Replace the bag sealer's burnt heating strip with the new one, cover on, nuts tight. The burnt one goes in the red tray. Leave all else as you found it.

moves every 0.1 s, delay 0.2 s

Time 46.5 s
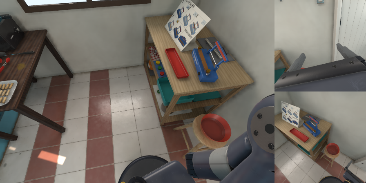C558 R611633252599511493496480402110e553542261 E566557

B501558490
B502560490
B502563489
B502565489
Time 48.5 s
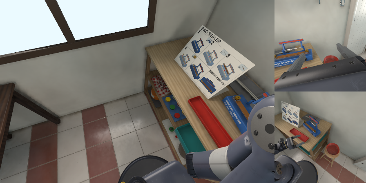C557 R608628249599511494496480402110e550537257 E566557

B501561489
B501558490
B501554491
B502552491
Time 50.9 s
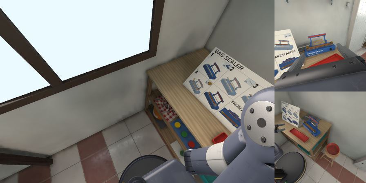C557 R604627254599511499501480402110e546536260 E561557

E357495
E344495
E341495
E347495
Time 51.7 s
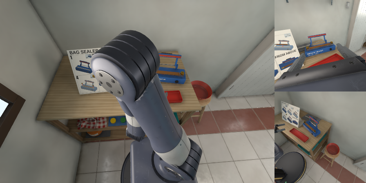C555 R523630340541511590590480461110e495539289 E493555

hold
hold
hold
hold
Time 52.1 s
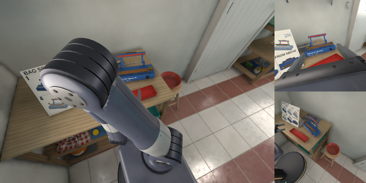C554 R491628342513511599597480490110e479537285 E479554

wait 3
B506500500
B519500500
B530500500
B531500500
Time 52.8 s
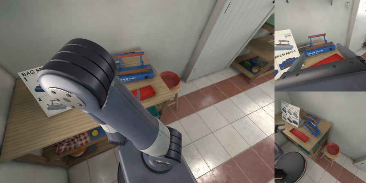C554 R490628342511511599598480491110e478537286 E478554

B522500500
hold
hold
hold
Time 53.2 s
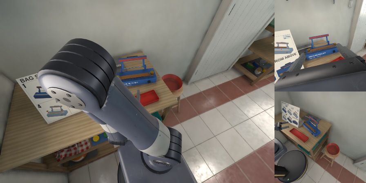C554 R488629344510511599598480492110e477538287 E478554

hold
hold
R503501504499502508460
R506502508498504518460
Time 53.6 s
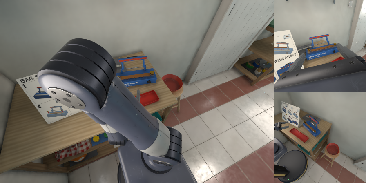C554 R488629344510511599598480492110e477538287 E478554

R509503512497507526460
R511504515496510532460
R512505518497513538460
R514506519497516542463
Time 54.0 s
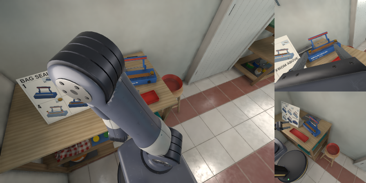C554 R491631347514518597598509484083e485535290 E478554

R514506520498518543500
R515505520500521544500
R514505520501523543500
R514506520502524542500
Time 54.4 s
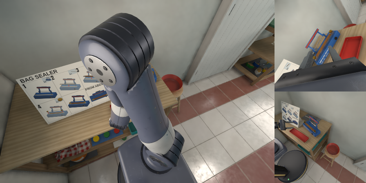C554 R496633355521530593574557464052e494531294 E478554

R514506520502525541500
R514506520503527541500
R514505519504528540500
R513505519505529539500
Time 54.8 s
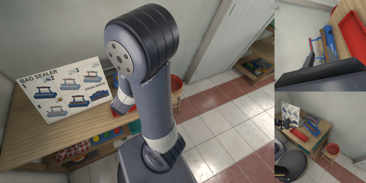C554 R502636364530545584508587451042e503529296 E478554

R513506519506531539500
R513507519506533538500
R513506519505534538500
R513506519505535537500
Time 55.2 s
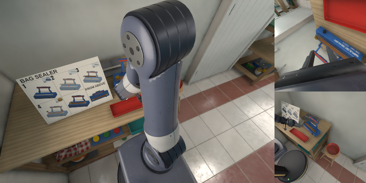C554 R507638372535558574439574471042e509529298 E478554

R513506518506537535500
R512506518505538533500
R512506519504540533500
R512506518504541532500
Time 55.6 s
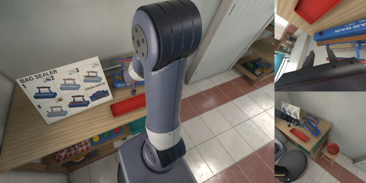C554 R513641381535572560406528521042e512529302 E478554

R512506518503542530500
R511506518502543528500
R510506517501545527500
R510505517499545526500
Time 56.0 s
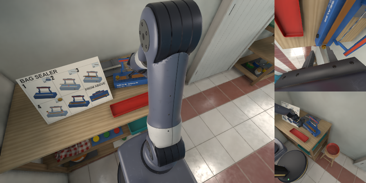C554 R518644389530585544435484574042e515531309 E478554

R510505517498547524500
R510506517497547522500
R510506517495547519500
R510504516493547517500
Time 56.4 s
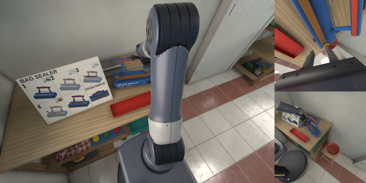C554 R522647397519595526508473596042e519535318 E478554

R508504514493542513500
R507503512493536509500
R505502508494527506500
R504501506496519504500
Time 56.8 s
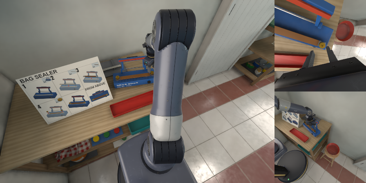C554 R526649404506600508573491568042e524542330 E478554

R502500503498510502500
hold
hold
hold
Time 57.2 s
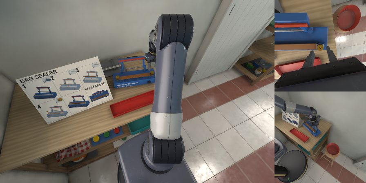C554 R527650407500600499590500543042e526547335 E478554

hold
R500499498
hold
hold
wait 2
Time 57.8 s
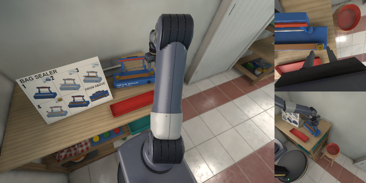C554 R527650407500600500590500543042e526547335 E478554

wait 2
R501507498500499500500
R501514497
R501520497500499500500
R501521498
R500518499
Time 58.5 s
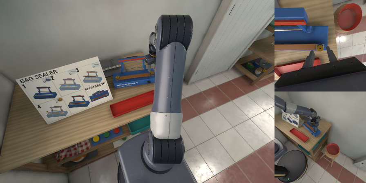C554 R528654406500600499590500544042e526548336 E478554

R500514499
R500506499
hold
hold
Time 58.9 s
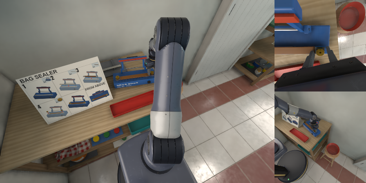C554 R528662406500600500590500545042e526551339 E478554

R500500499500500500460
R500500500500500500460
R500499500500500500463
R501499499
hold
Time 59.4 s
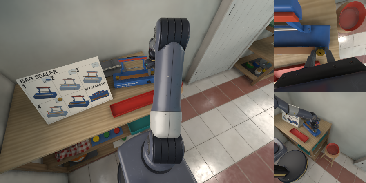C554 R528662406500600500590500545029e526551339 E478554

hold
R501499499500496500500
R501499499500477500500
R501499499500457500500
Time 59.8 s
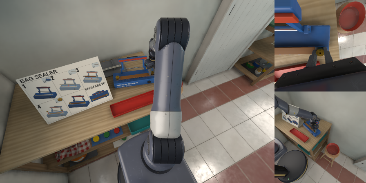C554 R528662406500600500589500546025e526551339 E478554

R501499499500450500500
R500499499500448500500
R500499499500448500500
R500499499500448500500
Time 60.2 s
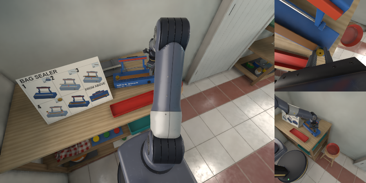C554 R528662406500600500546500589025e526551339 E478554

R500499499500448500500
R501499499500446499500
R501499499500446499500
R501499499500448500500
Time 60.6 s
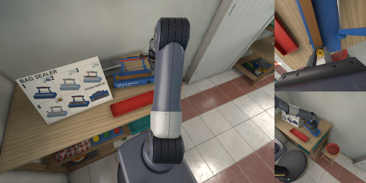C554 R528662406500600500469500595025e526551339 E478554

R500499499500448500500
R501499499500447499500
R501499499500447499500
R501499499500448499500
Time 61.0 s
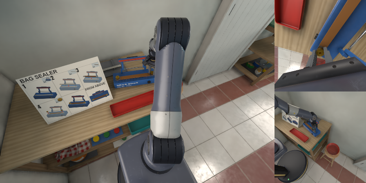C554 R528662406500600500410500544025e526551339 E478554

R501499499500447499500
R501499499500446499500
R501499499500448499500
R501499499500447499500
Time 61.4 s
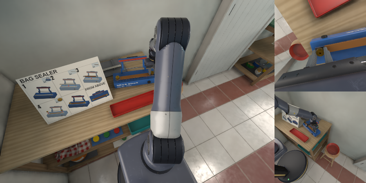C554 R528661406499600500406499466025e526551339 E478554

R501499499500447499500
R501499499501448499500
R501499499501447499500
R501499499501446499500
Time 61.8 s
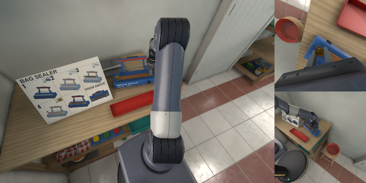C554 R528661406499600499458499409025e526551339 E478554

R501499499501447499500
R501499499501448499500
R501499499500447499500
R501499499500447500500
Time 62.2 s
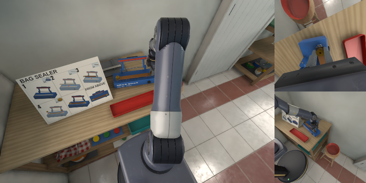C554 R528661406500600500537500407025e526551339 E478554

R501499499500447500500
R501499499500451499500
R501499499500470499500
R501499499500489500500
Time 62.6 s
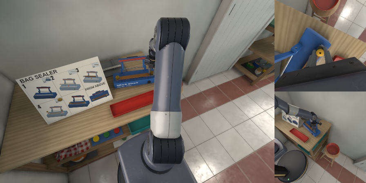C554 R528661406500600500592500461025e526551339 E478554

hold
hold
R501499499500501500514
R501499499500501500510
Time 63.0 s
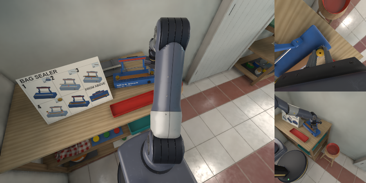C554 R528661406500600500598500478025e526551339 E478554

hold
hold
R500500499500503500500
R500500499500522500500
